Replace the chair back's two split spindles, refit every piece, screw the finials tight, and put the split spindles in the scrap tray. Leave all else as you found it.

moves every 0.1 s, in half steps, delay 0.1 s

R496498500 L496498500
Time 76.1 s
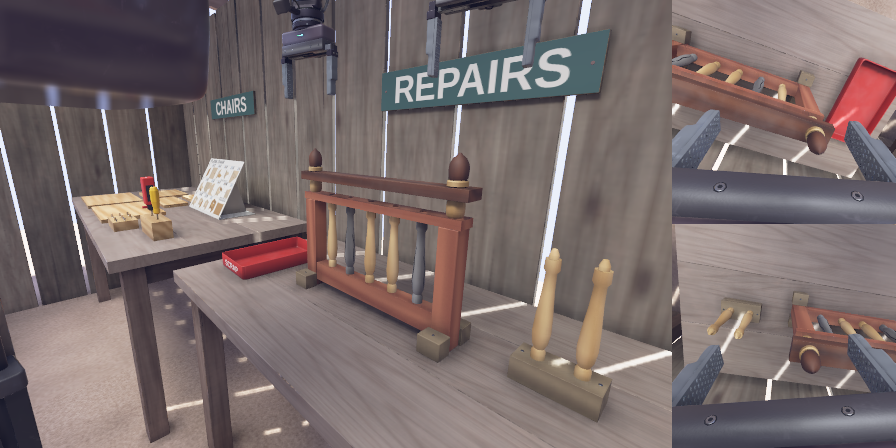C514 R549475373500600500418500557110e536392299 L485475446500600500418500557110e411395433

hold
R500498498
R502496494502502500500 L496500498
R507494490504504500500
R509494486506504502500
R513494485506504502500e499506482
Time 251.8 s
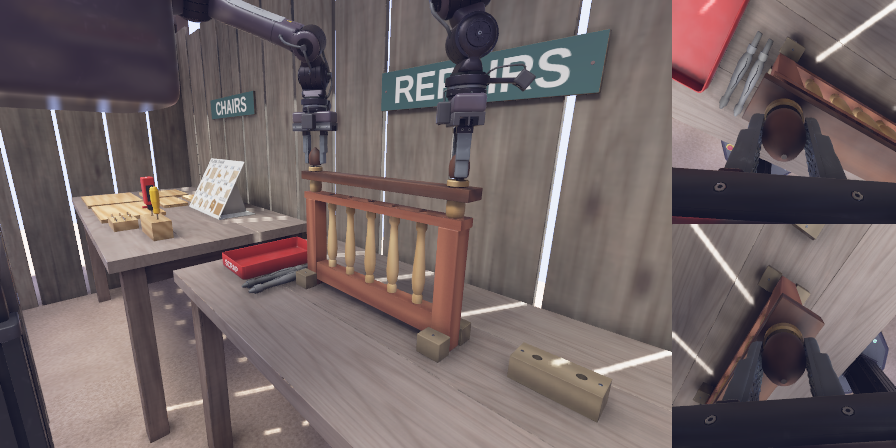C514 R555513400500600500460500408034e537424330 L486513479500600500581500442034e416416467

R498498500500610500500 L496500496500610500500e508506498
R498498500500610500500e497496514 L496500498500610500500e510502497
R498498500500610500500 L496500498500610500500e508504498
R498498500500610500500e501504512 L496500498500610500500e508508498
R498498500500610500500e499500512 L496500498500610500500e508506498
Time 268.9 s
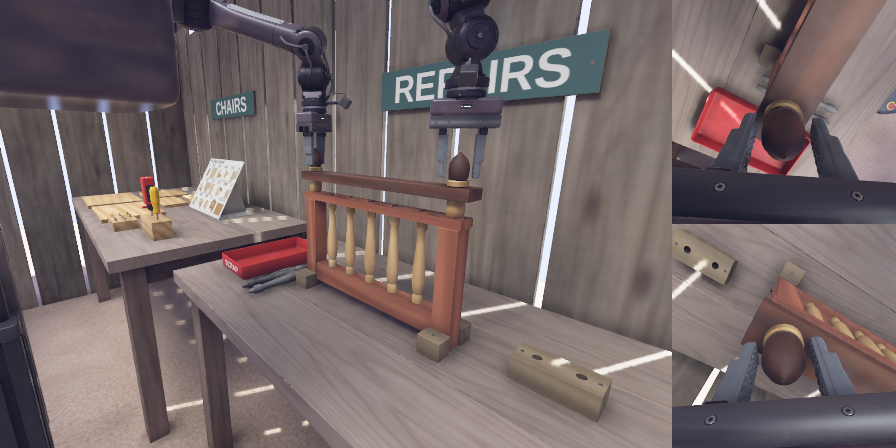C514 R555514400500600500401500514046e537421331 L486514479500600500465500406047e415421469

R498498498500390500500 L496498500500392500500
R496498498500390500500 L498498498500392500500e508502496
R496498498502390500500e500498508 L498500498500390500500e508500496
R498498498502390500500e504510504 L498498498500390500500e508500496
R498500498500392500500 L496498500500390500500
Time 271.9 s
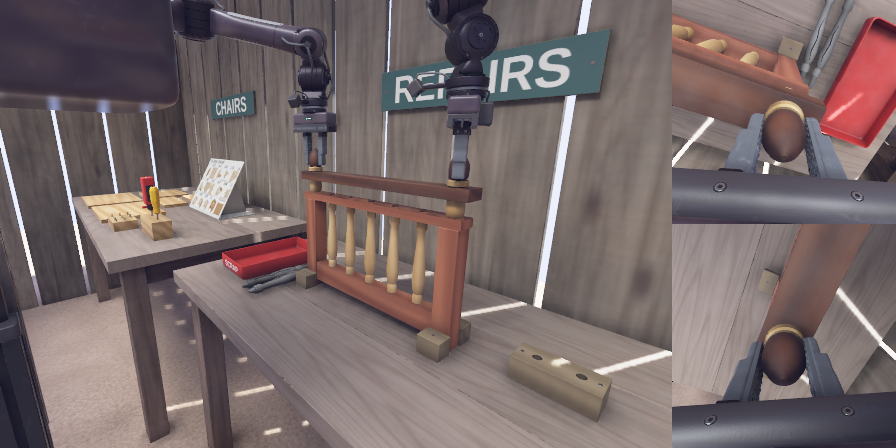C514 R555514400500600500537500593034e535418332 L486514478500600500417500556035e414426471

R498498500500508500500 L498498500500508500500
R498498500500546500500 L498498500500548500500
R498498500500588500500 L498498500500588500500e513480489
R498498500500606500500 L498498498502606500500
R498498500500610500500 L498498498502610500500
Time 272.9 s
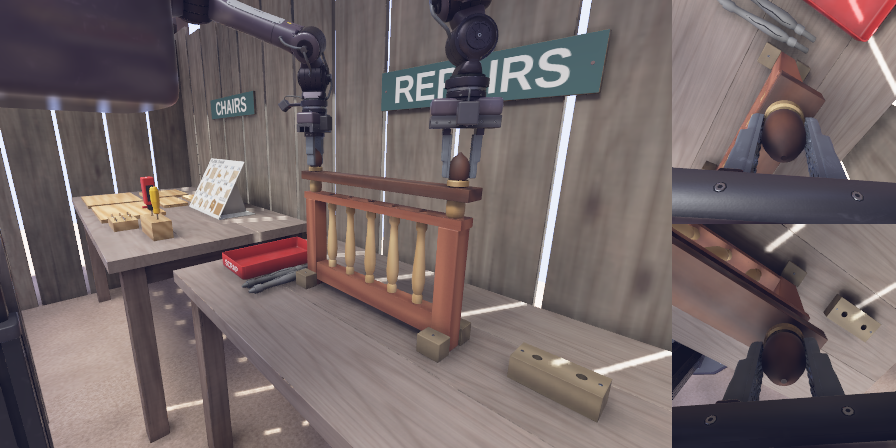C514 R555514400500600500595500470034e538425330 L486514479500600500549500587035e416417468

R498498500500610500500e497498512 L498498496500610500500e508504498
R498498500500610500500 L498498496500610500500e508506498
R498498500500610500500e499504512 L498498496500610500500e504506500
R498498500500610500500e499500514 L498498496500610500500
R498498500500610500500 L498498496500610500500e506500496
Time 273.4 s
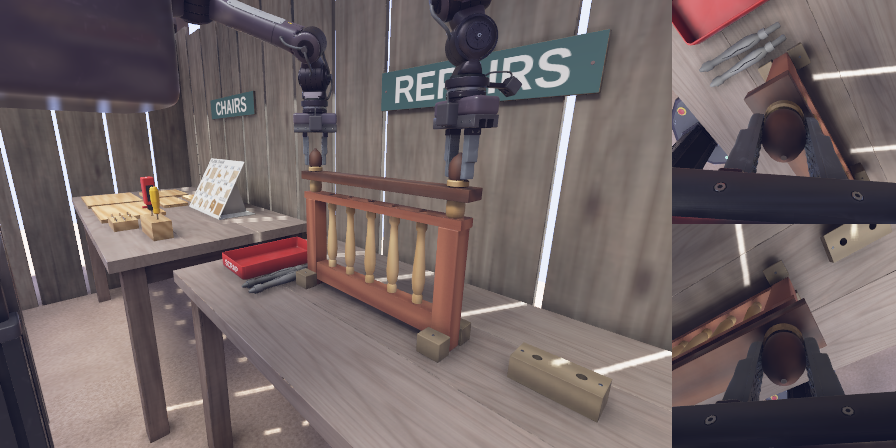C514 R555514400500600500521500402034e538425330 L486514479500600500600500501034e416417467

R498498500500610500500e497498514 L496498496500610500500e504512502
R498498500500610500500 L496498496500610500500
R498498500500610500500e499498512 L496498496500610500500e506504498
R498498500500610500500e499498514 L496498496500610500500
R498498500500610500500 L496498496500610500500e508506498
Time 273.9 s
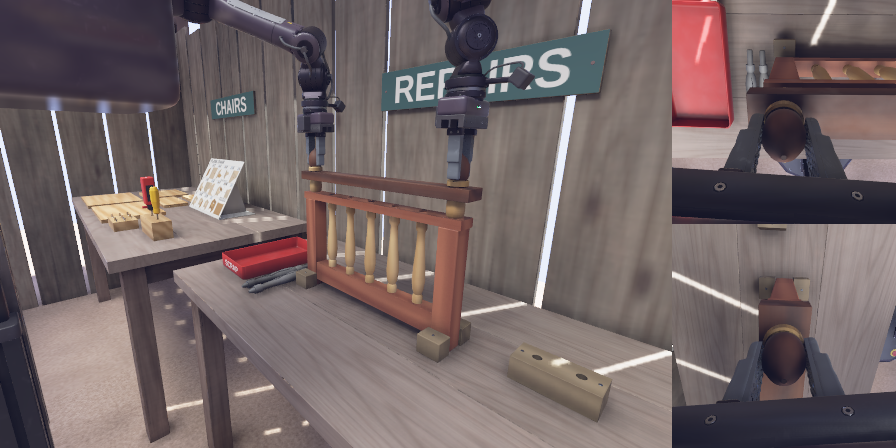C514 R555514400500600500426500433034e537424330 L487514479500600500551500414034e416417467

R498498500500610500500e499500512 L496498498500610502500e506514502
R498498500500610500500 L496498498500610500500
R498498500500610500500e499498512 L496498498500612500500e508502496
R498498498500614500500e497496512 L496498498500612502500e508508498
R498498498500612500500 L496498498500612500500
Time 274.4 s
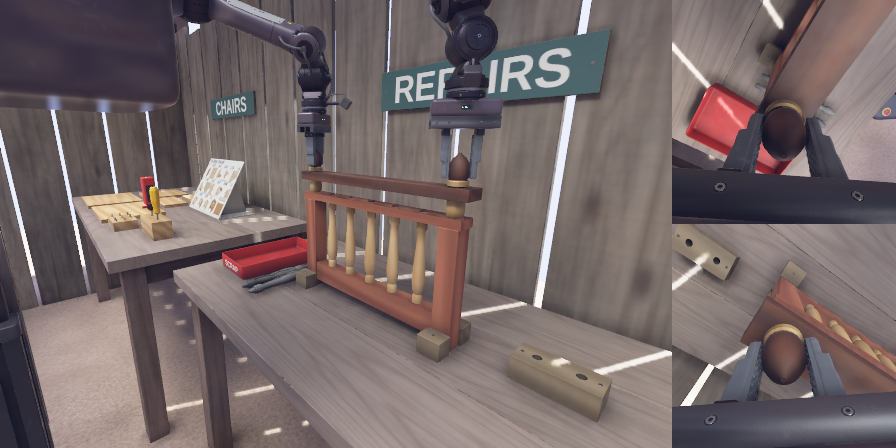C514 R555514400500600500404500528036e538424330 L486514479500600500452500412036e416417467

R496498498500598500500e499500510 L496498498500600500500
R496498498500582500500 L496498498500582500500
R496498500500562500500 L496498498500562500500
R496498500500544500500e500504508 L496498500500544500500
R496498500500526500500 L496500500500524500500
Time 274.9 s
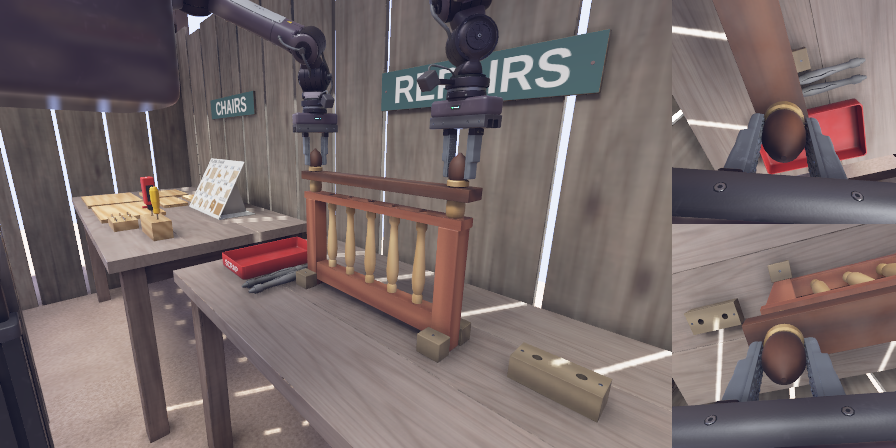C514 R555514400500600500448500586034e538425330 L486514478500600500405500469035e417414465

hold
R496498500500506500500
hold
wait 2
R496498500500504500526 L496500500500504500526
hold
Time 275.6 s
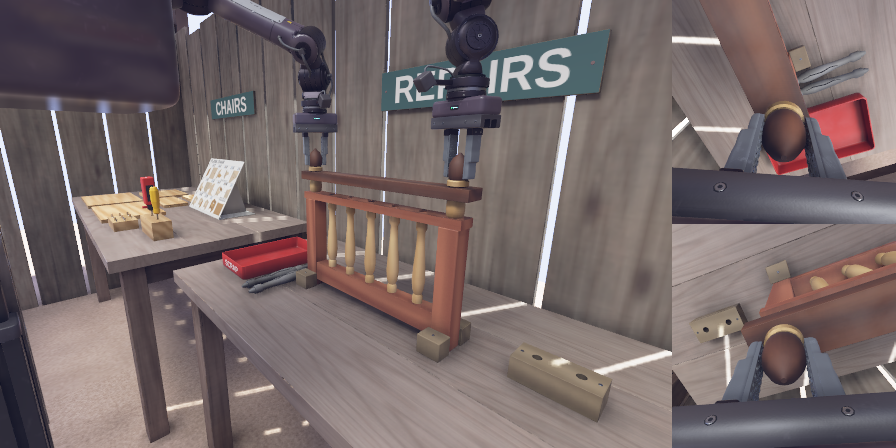C514 R555514400500600500454500589034e537425330 L486514478500600500403500474034e417413465

hold
hold
hold
hold
hold
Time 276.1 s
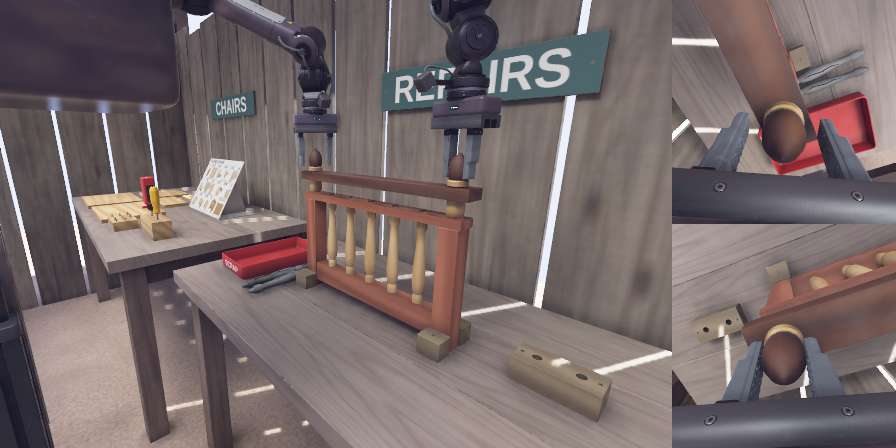C514 R555514400500600500455500589034e537425330 L486515478500600500403500476060e417413465

hold
hold
hold
R498498498 L498496498
R498488498 L498484498
R498474498 L496470500
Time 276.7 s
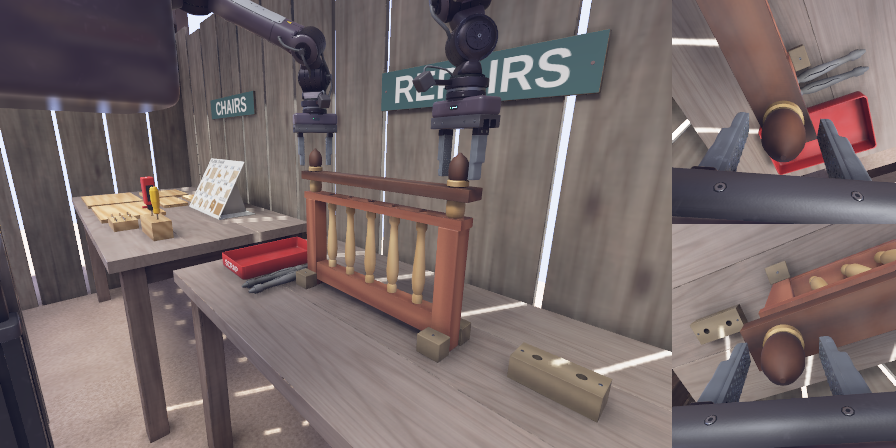C514 R555514400500600500456500590060e538425330 L486514478500600500403500476060e417413465

R496452500e494476506 L496448500
R494432500e486454507 L494432498500498500500
R492424496e480442505 L486436493500488500500
R486428491e480448499 L471454486500476500500
R475442483e487466487 L449474477500464500500
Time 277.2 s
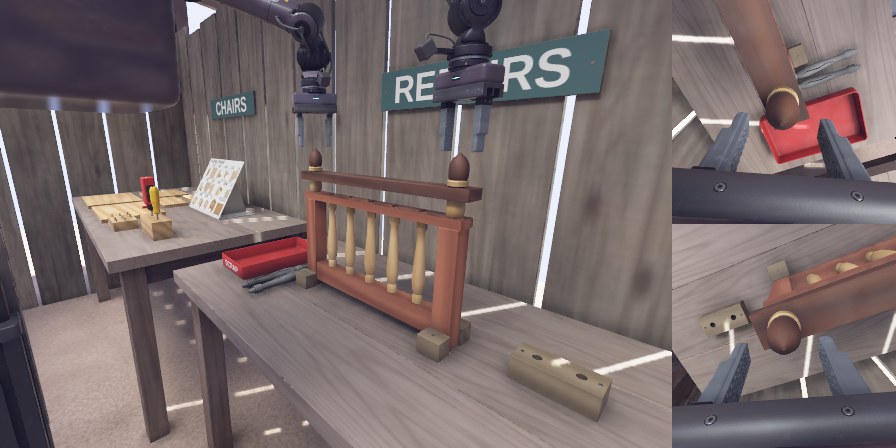C514 R555501399500600500456500590060e535415329 L486501478500600500404500472060e414406463

R464458470e488470473 L430490468500452500500
R452472459e490480461 L416502463500446500500
R448480457e494492458 L414512463500446498530
R458488466e498500470 L431532472502448494500
R475494479e499500486 L453552485504448492500
